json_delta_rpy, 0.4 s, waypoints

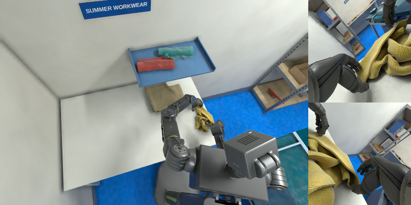R 456 -124 37, 11 -3 -99, 82 -56 11, 35, tips 13 15 104, 18 63 105, 3 63 105, -10 64 102, -23 65 92. L 593 21 23, 0 -10 -99, -50 86 -9, 41, tips 13 -12 105, 18 -66 105, 3 -66 105, -11 -67 102, -23 -68 92. Base. Camera -71 332 1214, 47 4 -88, 19 -98 6

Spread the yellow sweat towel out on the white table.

{"right": {"position": {"x": -0.3, "y": 0.1, "z": -9.7}, "rotation": {"roll": 0.7, "pitch": 1.2, "yaw": -0.3}, "thumb": {"thumb_x": 0.2, "thumb_y": 0.0, "thumb_z": -0.2}, "middle": {"middle_x": 0.0, "middle_y": -0.1, "middle_z": 0.0}, "ring": {"ring_x": 0.0, "ring_y": -0.1, "ring_z": 0.0}, "little": {"little_x": 0.0, "little_y": 0.5, "little_z": 0.1}}, "left": {"position": {"x": 0.0, "y": 0.1, "z": -9.8}, "rotation": {"roll": 0.5, "pitch": 0.1, "yaw": 0.0}, "thumb": {"thumb_x": 0.1, "thumb_y": 0.3, "thumb_z": -0.2}, "index": {"index_x": 0.0, "index_y": -0.1, "index_z": 0.0}, "middle": {"middle_x": 0.0, "middle_y": -0.4, "middle_z": -0.2}, "ring": {"ring_x": 0.0, "ring_y": 0.2, "ring_z": 0.0}, "little": {"little_x": -0.6, "little_y": -0.3, "little_z": 0.5}}, "base": {"forward": 0.1, "left": -0.1, "turn_left": 0.0}}
